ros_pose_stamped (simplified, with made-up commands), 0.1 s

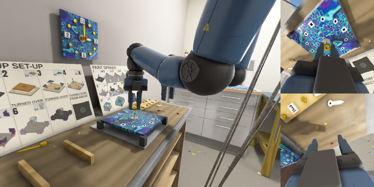R 397 -318 949, 0 0 -100, -30 -95 0, 70. L 438 -1 962, 0 1 -100, 73 68 0, 24. Base. Camera 145 461 1136, 49 -85 -21, -86 -51 5
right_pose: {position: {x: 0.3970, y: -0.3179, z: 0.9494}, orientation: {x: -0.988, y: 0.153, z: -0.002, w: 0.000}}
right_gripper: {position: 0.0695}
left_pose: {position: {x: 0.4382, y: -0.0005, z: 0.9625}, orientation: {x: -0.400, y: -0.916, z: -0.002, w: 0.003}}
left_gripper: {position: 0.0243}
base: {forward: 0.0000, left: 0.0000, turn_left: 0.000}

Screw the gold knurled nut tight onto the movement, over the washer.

right_pose: {position: {x: 0.3969, y: -0.3173, z: 0.9497}, orientation: {x: -0.988, y: 0.153, z: -0.002, w: 0.000}}
left_pose: {position: {x: 0.4381, y: -0.0056, z: 0.9562}, orientation: {x: -0.399, y: -0.917, z: 0.000, w: 0.002}}
left_gripper: {position: 0.0003}
